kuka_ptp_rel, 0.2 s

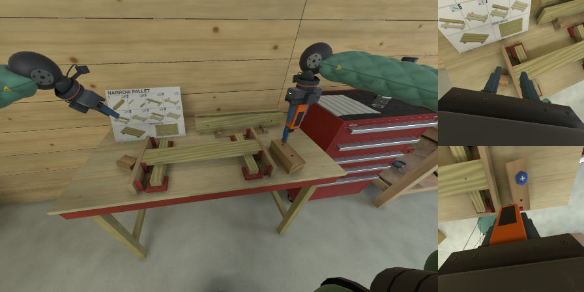R joints 107 72 -93 121 -78 100 45, 615 -398 262, -3 -1 -100, 8 -100 0, 42. L joints 97 71 -82 121 -91 69 19, 722 321 287, 47 -30 -83, -54 -84 0, 40. Torso joints 602. Base. Head -9 39. Camera 144 -13 552, 76 -12 -64, -16 -99 0

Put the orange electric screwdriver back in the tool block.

R: PTP_REL {A1 -0.32, A2 3.13, A3 0.50, A4 0.87, A5 -0.50, A6 0.78, A7 -2.17}
R: GRIP(32.0)
L: PTP_REL {A1 -1.09, A2 -5.07, A3 0.57, A4 -2.59, A5 1.29, A6 -0.37, A7 -3.74}
